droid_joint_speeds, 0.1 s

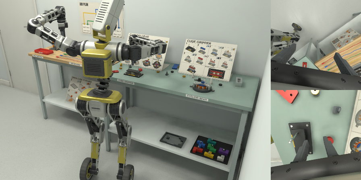R joints 84 31 -83 94 -95 94 -22, 462 -110 85, 0 -1 -100, 100 -9 0, 42. L joints 22 122 -1 107 -55 102 -52, 285 425 317, 0 0 -100, 91 41 0, 110. Torso joints 399. Base. Camera -1472 -601 778, 88 22 -43, 24 -97 0

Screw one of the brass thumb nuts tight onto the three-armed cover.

[0.06, -0.98, -0.07, -1.01, -0.01, 0.00, -0.58, 0.62, 0.00, -0.01, -0.01, -0.01, -0.01, 0.00, -0.01, 0.00, 0.000, 0.000, 0.000, 0.00]
